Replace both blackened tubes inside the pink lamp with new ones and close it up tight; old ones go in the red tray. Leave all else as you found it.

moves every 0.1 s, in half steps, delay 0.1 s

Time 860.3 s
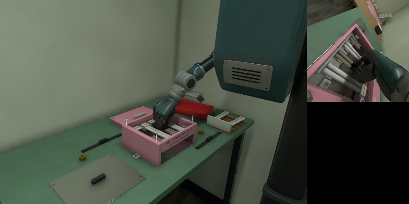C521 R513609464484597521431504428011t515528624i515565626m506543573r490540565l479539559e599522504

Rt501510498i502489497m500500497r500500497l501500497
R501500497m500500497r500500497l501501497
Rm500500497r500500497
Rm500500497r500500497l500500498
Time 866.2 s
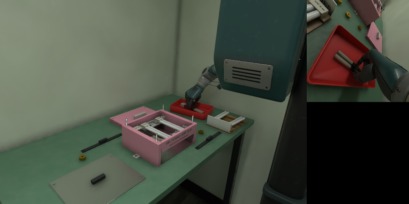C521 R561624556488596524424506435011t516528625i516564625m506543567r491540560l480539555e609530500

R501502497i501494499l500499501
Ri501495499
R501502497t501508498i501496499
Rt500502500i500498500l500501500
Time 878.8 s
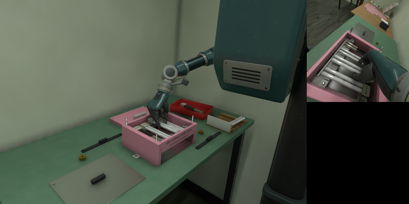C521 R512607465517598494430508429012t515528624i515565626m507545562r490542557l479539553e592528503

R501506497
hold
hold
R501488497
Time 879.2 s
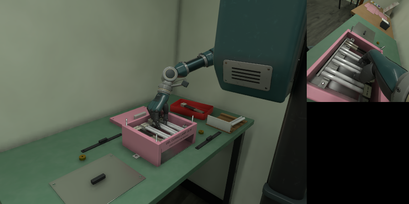C521 R512608464517598494430508429012t515528624i515565626m507545562r490542557l479539553e592529503

R501478497
R501474497
R501478497e503484505
R501486497
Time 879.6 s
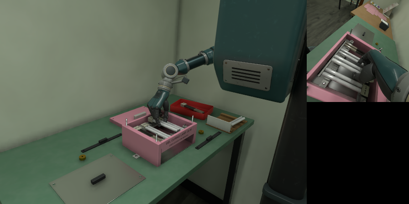C521 R512604464517598494430508429012t515528624i515565626m507545562r490542557l479539553e593526504

hold
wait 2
R499500496
R499502496
R499504496497500499500
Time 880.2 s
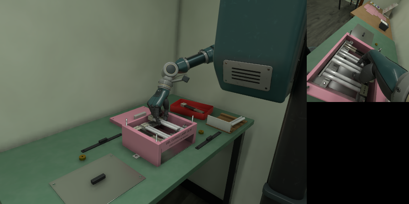C521 R512603464517598494430508429012t515528624i515565626m507545562r490542557l479539553e592526504

R501506494
R501508497
R501510497
R501512497
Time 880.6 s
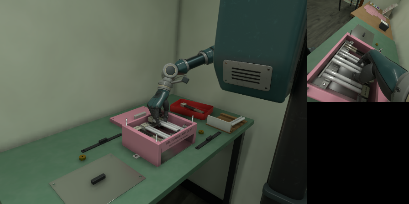C521 R512604464517598492430507428012t515528624i515565626m507545562r490542557l479539553e592527504

R501512497
R501512497
R501512497
hold
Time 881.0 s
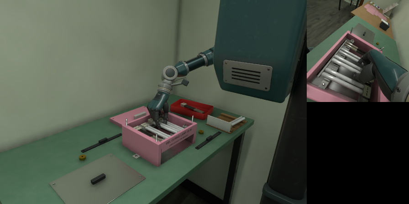C521 R512608464517598492430507428012t515528624i515565626m507545562r490542557l479539553e592528503

hold
hold
R501506497t500505499i500496499l500500501
R501510497t499500500i500499500l500500501
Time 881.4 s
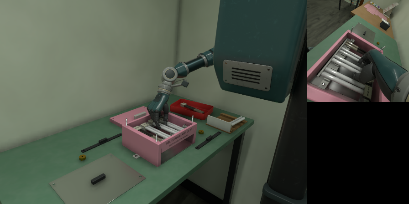C521 R512608464517598492430507428012t515528624i515565626m507545562r490542557l479539553e592528503

Rt500499500i500501500l501500500
Rt500498500i500502500l501500500
Rt500498500i500502500
R501494497t500497500i500503500
R501480497t500497500i500504500m500499502r500499501l500500501
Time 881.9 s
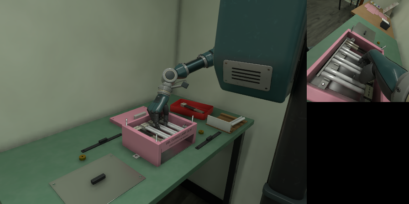C521 R512609464517598493430507428016t515525625i515567626m507545562r490542556l479539553e591529503

R501464497t500498500m500499505r500498503l500500502
R501462497m500499506r500499506l500501504
R501464497m500500506l500500504
R499464498m499500506r500500503l500500503
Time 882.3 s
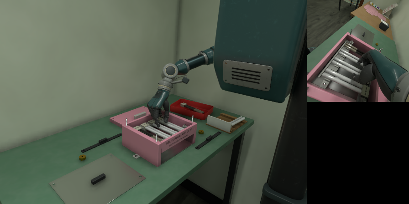C521 R512603464517598493430507428019t515523625i515571626m507544568r490540561l479539556e593526504

R497462495501500502500i500499500m499500505r500500502
R490462485505500511500m500499503r500500502l500500502
R483466471510500522500m500500502r500500502e512482504
R471476457513502530500r500500502
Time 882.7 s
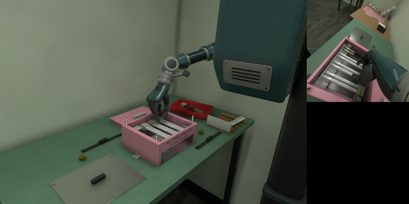C521 R510595462511599495430505429019t515523625i515571626m506543573r490540564l478539559e595522505

R460490445512502533500r500500502
R455506441512500535500
R458518444512500535500
R471524457511500531500
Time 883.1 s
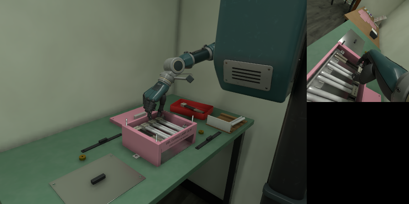C521 R501594452487599505430494429019t515523625i515570626m506544574r490540566l478539559e592527504

R484526472508500523500
R493518486506500513500
hold
hold
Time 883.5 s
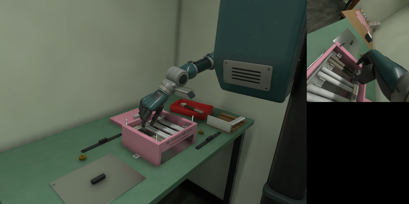C521 R497598447473596510431488429019t515523625i515570626m506544574r490540566l478539559e592533502

R501500497
R501502497t500501500i500498500
R501518497t500506499i500494499m500500499r500500499l501500499
R502534499498500501500t500502500i500498500m500500501r499500500l501500500
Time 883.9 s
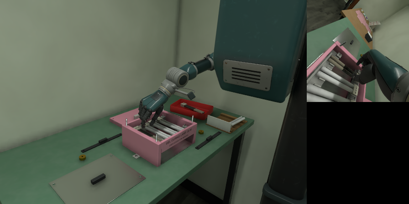C521 R497599448473596510431488429018t515523625i515570626m506544574r490540566l478539559e592533501

R502540499m500500501
R501538497m500500501
R499530496
R499524496r501500500
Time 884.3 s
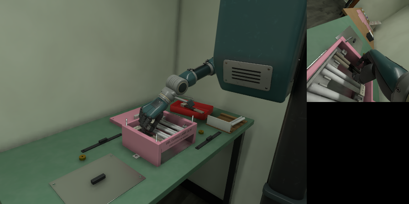C521 R497608448473596509431487429016t515525625i515568626m506544574r489540566l479539559e592538500

R501514497
hold
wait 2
Rt500506500i500494500
hold
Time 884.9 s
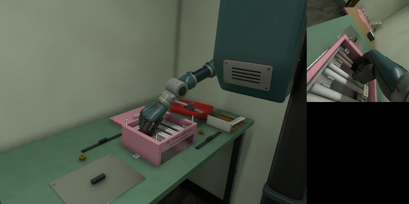C521 R497610448473596510431487429015t515525625i515568626m506544574r490540566l479539559e592538499

Rt500506500i500493500
Rt500504499i500495498m500500499
Rt501508498i501490497m500500497r500500498l500500498
Rt501510497i502489496r500500497
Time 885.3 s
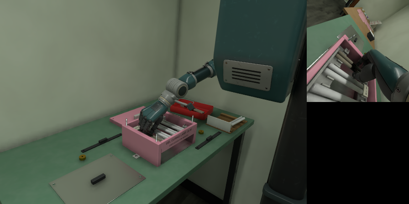C521 R497610448473596510431487429012t515528625i515565626m506544573r491540566l479539559e592538499

Rt501512497i502488497m500500497l501500497
Ri502489497m500500497r500500497
Rm500500497r499500497l501500497
hold
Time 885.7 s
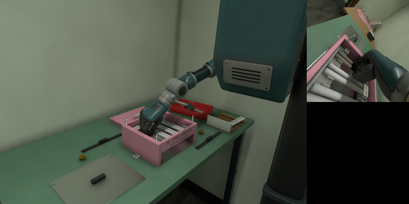C521 R497610448473596510431487429011t515528625i515564626m506544569r490540561l479539555e592538499

Rm500500497r500500497l500500498
Rl501499500
hold
hold
hold
hold
Rl501499501
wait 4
R501492497
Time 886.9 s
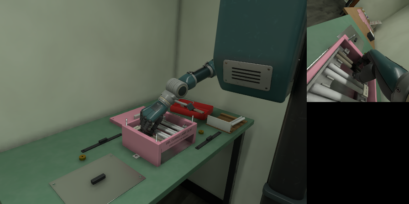C521 R497610448473596510431487429011t515528625i515564626m506544567r491540559l480537555e592538499

R499486498
R499482498
R501476497
R501454497
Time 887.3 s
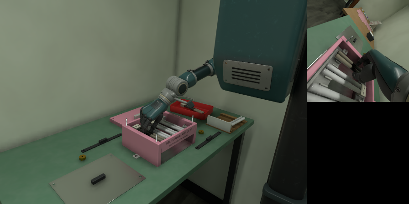C521 R497606448473596510431487429011t515528625i516564626m506544567r491540559l480537555e592537500

R502434499
R509440513
R518456531502502499500
R532468555
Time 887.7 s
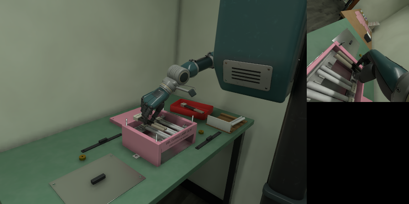C521 R499594451473596510430488429011t515528625i516564626m506544567r491540559l480537555e596529503

R546472575502502499500
R553476585501504497500
R551480586
R551484586502502499500e567462489
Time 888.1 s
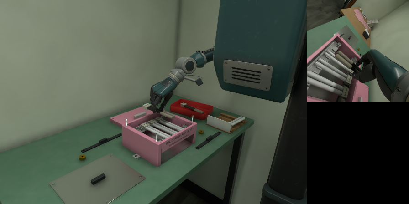C521 R510589469474596511429489431011t515528625i516564626m506544567r491540559l480537555e611518503

R551488586502502499500e565468485
R552492588e558478483
R552494588502502499500e553484481
R551496586e544488483
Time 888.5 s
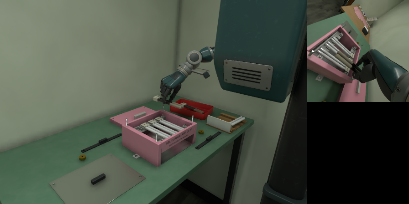C521 R521587489475596512428490432011t515528625i516564626m506544567r491540559l480537555e624513499

R553498585501502497500e532488486
R554502587
R552504588502502499500
R552510588
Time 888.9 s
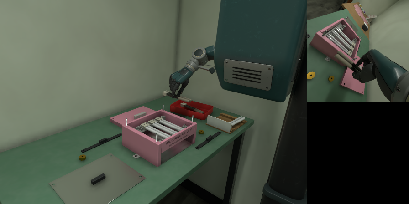C521 R533587509476596512427490433011t515528625i516564626m506544567r491540559l480537555e630511497

R551514586502502499500
R553518585503502498500
R551524584503502498500
R550534582
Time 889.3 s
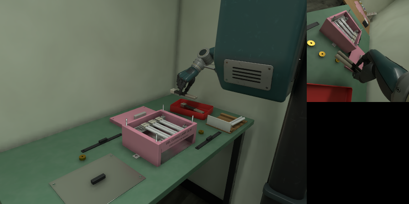C521 R544591528477596514426492433011t515528625i516564626m506544567r491540559l480537555e630512497

R547544577502502499500
R540558567e458528516
R532568555502502496500
R519564535
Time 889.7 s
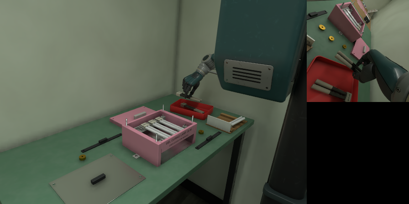C521 R553604544478596514425492434011t515528625i516564626m506544567r491540559l480537555e622518499

R512556514502502499500
R506530501
R502508496
hold
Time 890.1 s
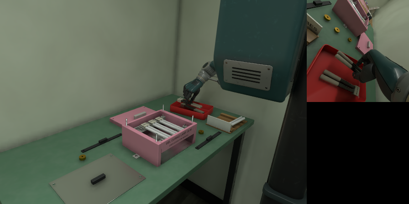C521 R555612546478596515424493435011t515528625i516564626m506544567r491540559l480537555e618523500

hold
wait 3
R499496498
hold
hold
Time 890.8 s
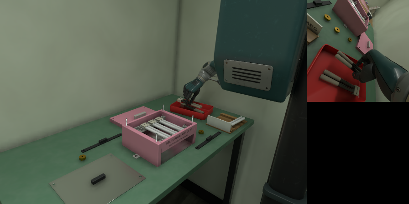C521 R555612546478596515424493435011t515528625i516564626m506544567r491540559l480537555e618523500

hold
R504518492500502500500e497520495
R508540490501504502500e494536492
R506550491e487542492
R502546496e478542493
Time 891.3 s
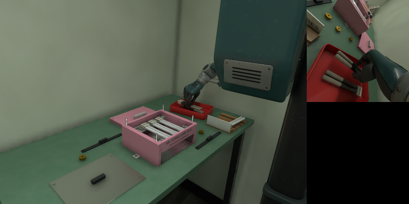C521 R555616546478596515424493436011t515528625i516564626m506544567r491540559l480537555e618526499

R501534497502500499500e479536495
R501522497e483526497
Re490516499
R501504494l500499500
